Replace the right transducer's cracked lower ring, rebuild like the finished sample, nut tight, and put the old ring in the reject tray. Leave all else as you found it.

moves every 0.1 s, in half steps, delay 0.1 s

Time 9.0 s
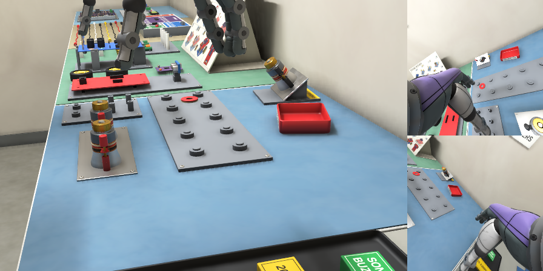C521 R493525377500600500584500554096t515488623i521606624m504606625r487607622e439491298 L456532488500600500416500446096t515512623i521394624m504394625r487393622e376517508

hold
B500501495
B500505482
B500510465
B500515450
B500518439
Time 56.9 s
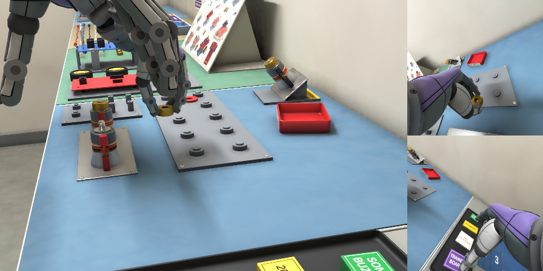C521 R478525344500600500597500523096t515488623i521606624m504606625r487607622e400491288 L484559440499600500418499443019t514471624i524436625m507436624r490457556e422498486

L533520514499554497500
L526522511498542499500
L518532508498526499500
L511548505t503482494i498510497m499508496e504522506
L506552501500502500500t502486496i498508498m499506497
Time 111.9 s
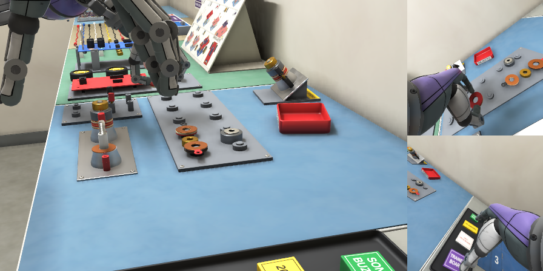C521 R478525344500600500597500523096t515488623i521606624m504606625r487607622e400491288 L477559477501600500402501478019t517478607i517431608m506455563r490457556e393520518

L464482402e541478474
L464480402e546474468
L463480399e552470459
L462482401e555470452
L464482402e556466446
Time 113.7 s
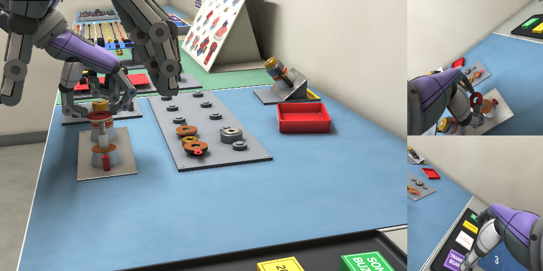C521 R478525344500600500597500523096t515488623i521606624m504606625r487607622e400491288 L459559430500600500402500478019t517478607i517431608m506455563r490457556e417510499

L504528502
L504532502
L502530501
L500528500
L499526497
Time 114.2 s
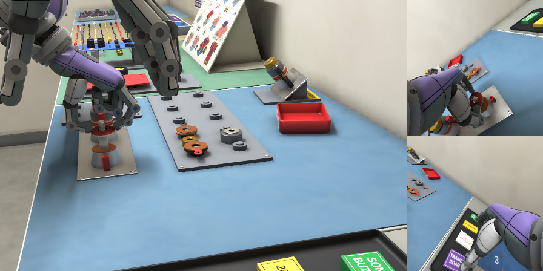C521 R478525344500600500597500523096t515488623i521606624m504606625r487607622e400491288 L459566431500600500402500478019t517478607i517431608m506455563r490457556e418514499

L498526499
L500524500
L500518500
L501506498t500495498i501508497r500499500
hold
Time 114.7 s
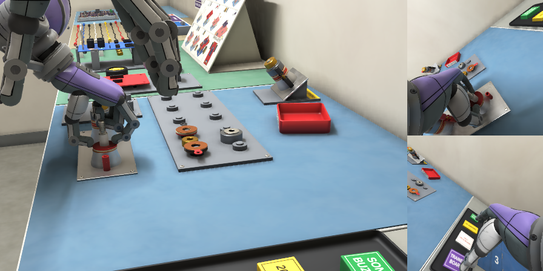C521 R478525344500600500597500523096t515488623i521606624m504606625r487607622e400491288 L459572431500600500402500478015t516476606i518438606m506455563r490457556e419517499

Lt501496499
hold
Lt501492498i500504499
Li501505499
hold
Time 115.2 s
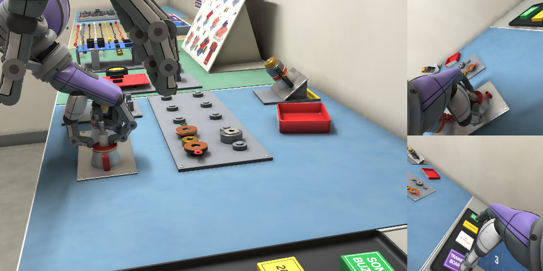C521 R478524344500600500597500523096t515488623i521606624m504606625r487607622e400491288 L459571431500600500402500478012t517474607i518439606m506455563r490457556e419517499

Lt501499499i499493502m500501510r500502508
Lt500505500i498486501m500501511
Lt499512499i497479500m500500510
Lt498513500i498485500m500499508r500501504
Lt499507499i499495500m500499507
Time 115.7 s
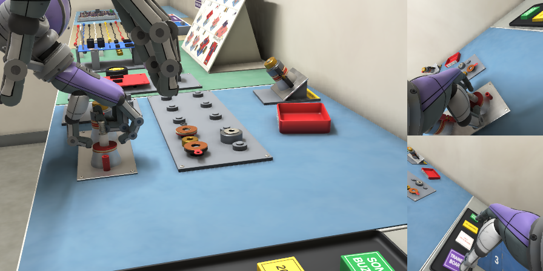C521 R478525344500600500597500523096t515488623i521606624m504606625r487607622e400491288 L460572431500600500402500478027t516482607i516422607m506456574r490459564e419517499

Lt500501500i500502500
Lm500499503
Lt500499500i500502500m500499501
L500498500m500499500
L500482500m500499499
L500462500m499500498e494474498
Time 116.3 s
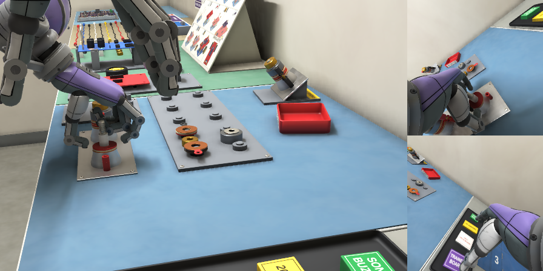C521 R478525344500600500597500523096t515488623i521606624m504606625r487607622e400491288 L459571431500600500402500478031t516485607i516422607m506455580r490460566e419517499

L500446500m499501498e491466501
L502438501m500502495e491464496
L519442502e494468493
L540454504
L566488509
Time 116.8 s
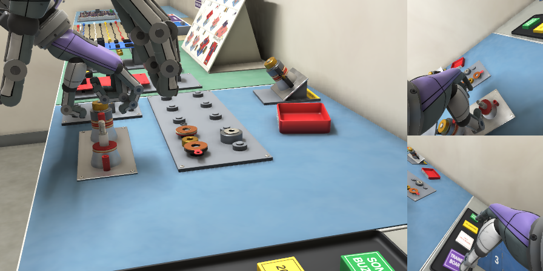C521 R478525344500600500597500523096t515488623i521606624m504606625r487607622e400491288 L461558431500600500402500478030t515485607i516422608m506456575r490460566e417509499

L589520512
L597538513
L595540512e523526482
L583536509e522520479
L572532509e520520478
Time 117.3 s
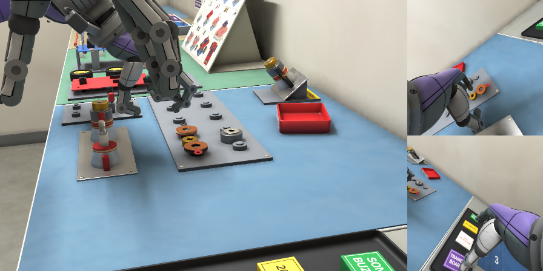C521 R478525344500600500597500523096t515488623i521606624m504606625r487607622e400490288 L483561434499600500402499478030t515485607i516422608m506457574r490460566e422514495

L551524507
L535516504
L517506501
L506502501
hold
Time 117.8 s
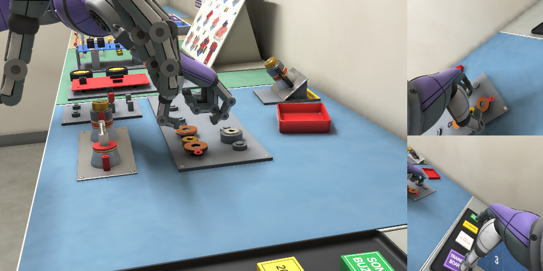C521 R478525344500600500597500523096t515488623i521606624m504606625r487607622e400491288 L495567435499600500402499478030t515485607i516422608m506457574r490460566e425517491

hold
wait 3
L500502500500508500500
L500504500500516500500
L498504499500526500500
L498506499500534500500
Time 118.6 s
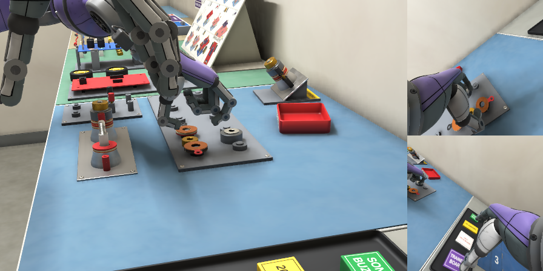C521 R478525344500600500597500523096t515488623i521606624m504606625r487607622e400491288 L495567435500600500401500484030t515485607i516422608m506457574r490460566e425518492

L500506500500538500500
L500506500500538500500e488508517
L501506498498538499500
L499508497498538499500
L498508499499538502500
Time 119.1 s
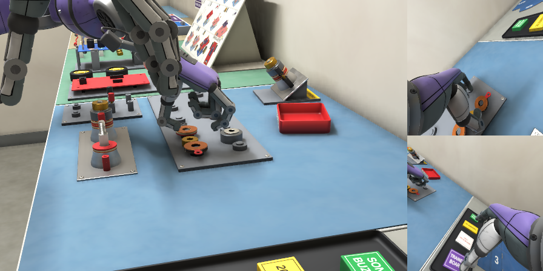C521 R478525344500600500597500523096t515488623i521606624m504606625r487607622e400491288 L495568435500600500401500517030t515485607i516422608m506457574r490460566e422521497

L500506500500536500500
L501510498500532500500
L501514498500526500500
L500522500500514500500e499508502
L500530500
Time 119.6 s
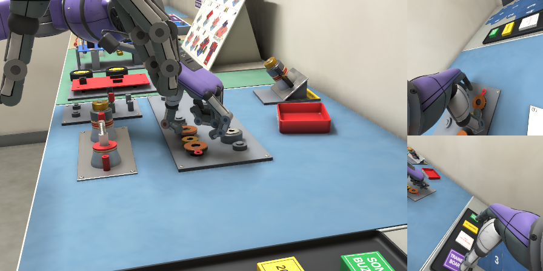C521 R478525344500600500597500523096t515488623i521606624m504606625r487607622e400491288 L495571434500600500412500547030t515485607i516422608m506457574r490460566e421525499

L498520499
hold
L500500500500500500500
hold
Lt500498499i500503500
Lt501492499i501508500
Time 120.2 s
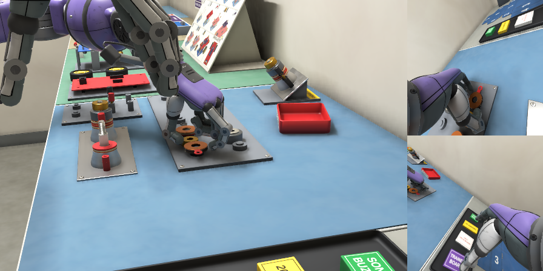C521 R478525344500600500597500523096t515488623i521606624m504606625r487607622e400491288 L495575434500600500412500548030t515484607i516422608m506457574r490460566e420526499

Lt502489499i502512500
Lt502489500i501510500
Lt500500499i500500499m500500499
Lt499498498i500502497m500500497r500500497
L500500500
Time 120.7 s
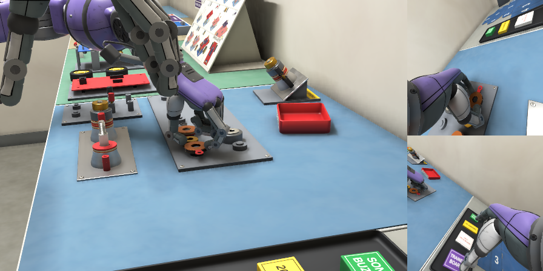C521 R478525344500600500597500523096t515488623i521606624m504606625r487607622e400491288 L495575434500600500412500548019t517477607i517430608m506457574r490460566e420526499

L500482500t500497499i500504499m500500497r500500497
L497464501t501497499m500500497r500500497
L489448500i501505499m500500497
L475442498t500497500i500503500m500500497r500500497
L450444494500502500500t500497500i500502500m500500497r500499497e476466520
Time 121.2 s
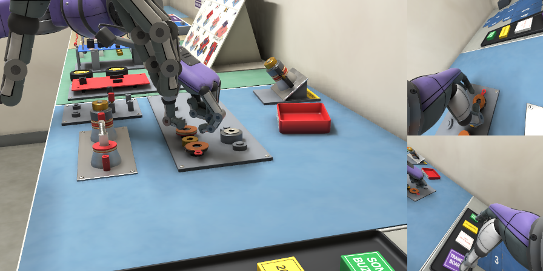C521 R478525344500600500597500523096t515488623i521606624m504606625r487607622e400491288 L493567434500600500412500548014t517474605i518434606m506456569r490459561e420524499

L423452491500504500500t500498501i500501501m500500506r500500506e465468531
L411458490500506500500t500501501i500500501e463476530
L440474494t500498500i500503500m500500504r500500504e473486521
Lt501500500i500500501m500500502r500500502
Lt500497499i500502499m500500499r500500499
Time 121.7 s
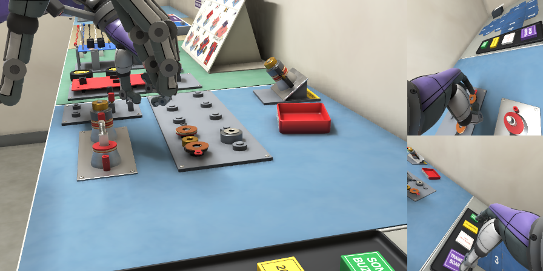C521 R478525344500600500597500523096t515488623i521606624m504606625r487607622e400491288 L477556432501600500414501551010t517472606i518436607m506457573r490459565e412517506

Lt500499500i500499500m500500501r500500501
L500500500
hold
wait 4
L514508502500482500500t500504500i499497500
L529516504500460500500t500510502i499492501
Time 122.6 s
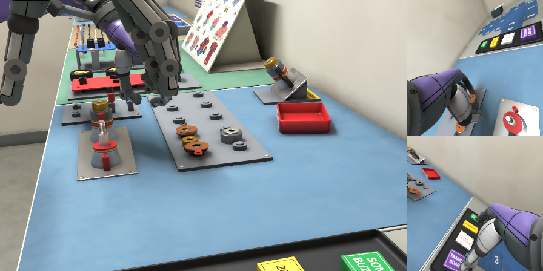C521 R478525344500600500597500523096t515488623i521606624m504606625r487607622e400491288 L477556432500600500413500550009t517470606i518435607m506457574r490459566e412516506

L546526504500438500500t498513502i498488500
L559532505500424500500t498509501
L559534505500426500500e547496446
L548528505501436498500t500501499e542496446
L535520504501452498500e531498459
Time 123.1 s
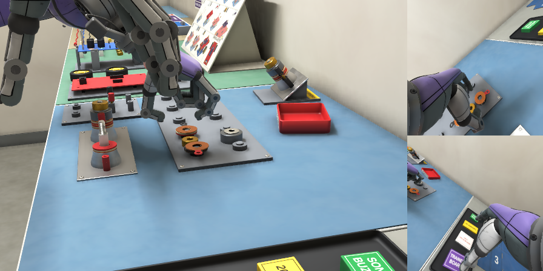C521 R478525344500600500597500523096t515488623i521606624m504606625r487607622e400490288 L490564434500600499400499493028t515483607i516422607m506457574r490459566e421516496

L523514503501468498500
L512506503501484498500
hold
hold
hold
hold
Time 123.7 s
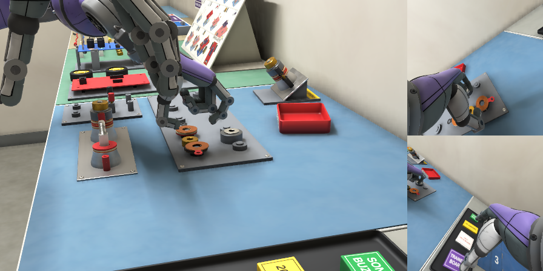C521 R478525344500600500597500523096t515488623i521606624m504606625r487607622e400490288 L495566435501600500404501472029t516483607i516422607m506457574r490459566e426516490

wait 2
L501504498500506500500
L501508498500514500500
L503512499501522503500
L503514499500526500500
L503518499500522500500
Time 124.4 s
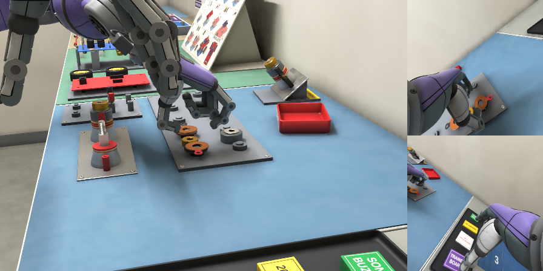C521 R478525344500600500597500523096t515488623i521606624m504606625r487607622e400490288 L495568434500600500401500484029t516483607i516422607m506457574r490459566e425517491

L502524501500518500500
L500528500
L500526500
L500516500
hold
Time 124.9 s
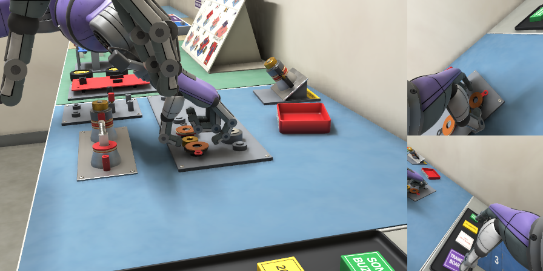C521 R478525344500600500597500523096t515488623i521606624m504606625r487607622e400490288 L495575434500600500400500494029t516483607i516422607m506457574r490459566e424522493

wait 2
Lt501495500i501505500
Lt501489499i501511500
Lt502489499i502512500
Lt500499500i500500499
Lt500500499i500501499m500500498r500500498
